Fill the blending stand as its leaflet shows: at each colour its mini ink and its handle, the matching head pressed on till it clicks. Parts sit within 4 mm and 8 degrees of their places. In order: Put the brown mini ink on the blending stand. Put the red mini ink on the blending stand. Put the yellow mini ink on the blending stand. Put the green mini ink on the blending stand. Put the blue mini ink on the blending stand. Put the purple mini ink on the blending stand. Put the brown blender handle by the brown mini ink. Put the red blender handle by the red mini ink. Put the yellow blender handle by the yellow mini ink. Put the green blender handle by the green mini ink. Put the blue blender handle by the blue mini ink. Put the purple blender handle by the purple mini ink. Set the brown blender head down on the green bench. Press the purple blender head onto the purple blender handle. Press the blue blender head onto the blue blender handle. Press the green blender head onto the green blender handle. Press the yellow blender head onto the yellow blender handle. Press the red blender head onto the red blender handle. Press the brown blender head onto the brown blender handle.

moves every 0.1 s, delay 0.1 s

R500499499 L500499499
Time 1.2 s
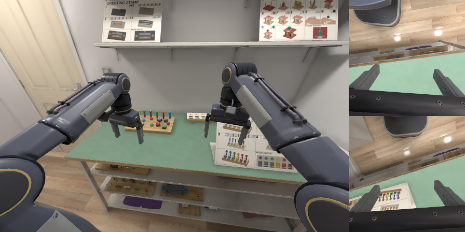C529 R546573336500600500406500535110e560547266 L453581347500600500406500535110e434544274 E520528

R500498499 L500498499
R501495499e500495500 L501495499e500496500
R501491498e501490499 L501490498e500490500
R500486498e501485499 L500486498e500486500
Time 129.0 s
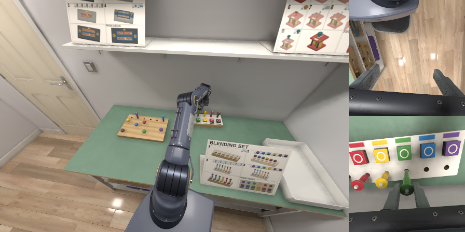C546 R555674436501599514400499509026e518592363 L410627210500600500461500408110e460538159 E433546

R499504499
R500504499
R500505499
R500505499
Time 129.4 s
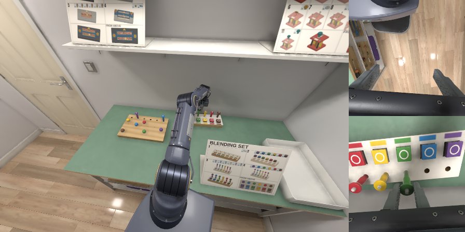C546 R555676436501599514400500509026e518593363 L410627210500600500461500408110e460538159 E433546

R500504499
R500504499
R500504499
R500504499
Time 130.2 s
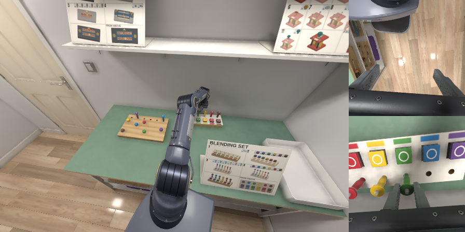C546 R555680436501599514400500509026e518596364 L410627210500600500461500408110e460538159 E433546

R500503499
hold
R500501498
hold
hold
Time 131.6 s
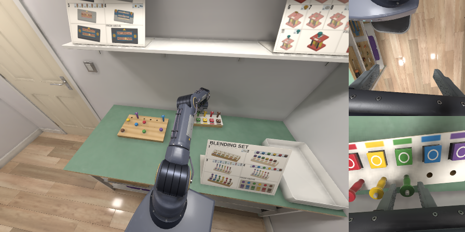C546 R555682436501599514400499509042e517597364 L410628210500600500461500408110e460538159 E433546

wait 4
R499498499
hold
hold
hold
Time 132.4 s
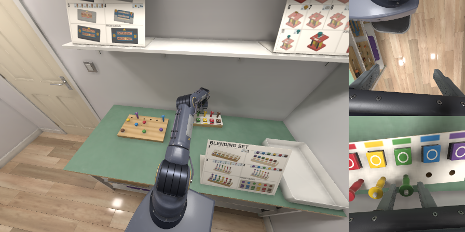C546 R555681436501599514400500509042e517597364 L410628210500600500461500408110e460538159 E433546

R500488499
R499476498
R493463497
R483460496
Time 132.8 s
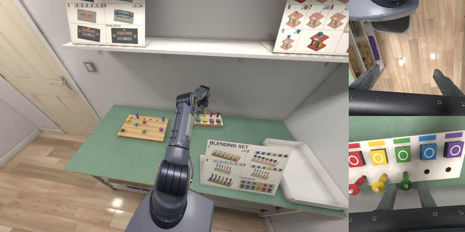C546 R553673436501599514400500509042e515591363 L410628210500600500461500408110e460538159 E433546

R466468494
R452484490
R446493489
R446495489
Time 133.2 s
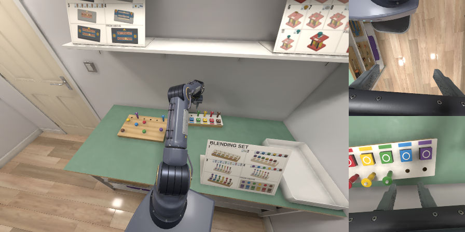C546 R535664433501599514400500509042e504577358 L410628210500600500461500408110e460538159 E433546

R445497489
R444498489
R443499489499499500500
R445500489
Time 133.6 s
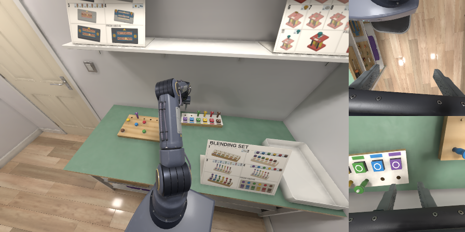C546 R511664428501599514400500509042e491570354 L410628211500600500461500408110e460538159 E433546

R445501489e469493489
R445503489e469496490
R447508489
R451512490
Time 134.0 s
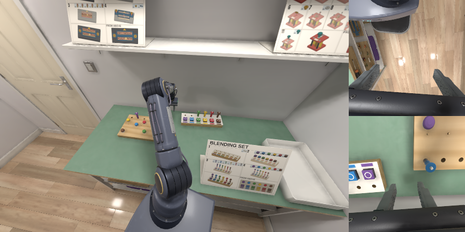C546 R488666424501599513400500509042e479568349 L410628211500600500461500408110e460538159 E433546

R463516492
R477517495
R491511497500500500500
hold
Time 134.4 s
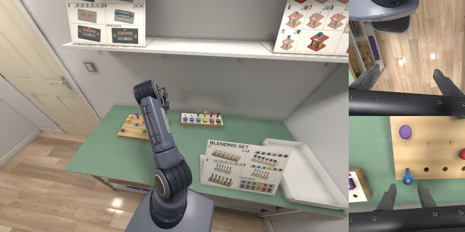C546 R477672422501599513400500508042e473570349 L410628211500600500461500408110e460538159 E433546

hold
hold
hold
R500505500501500500500
R501512502
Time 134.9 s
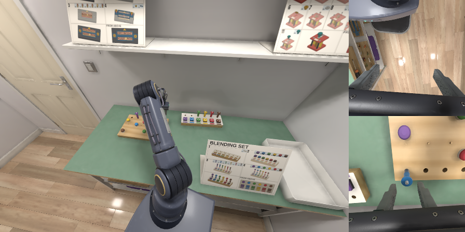C546 R477673422501599514400500508042e473571350 L410628211500600500461500408110e460538159 E433546

R501517502
R501518502
R501515501
R501509501
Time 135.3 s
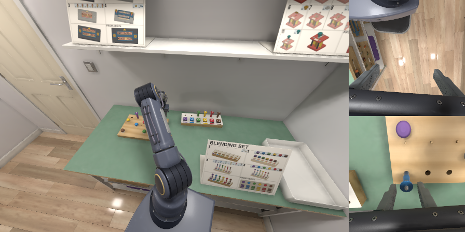C546 R477681423502599514400500508042e472576352 L410628211500600500461500408110e460538159 E433546

R501504500
hold
hold
R500499499501500500474
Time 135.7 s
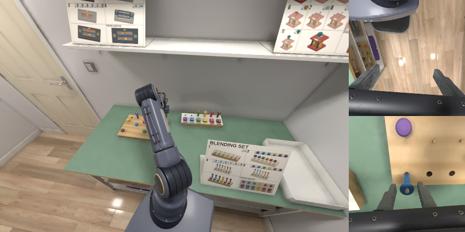C546 R477682424501599514400500508042e472577353 L410628211500600500461500408110e460538159 E433546

hold
hold
hold
hold
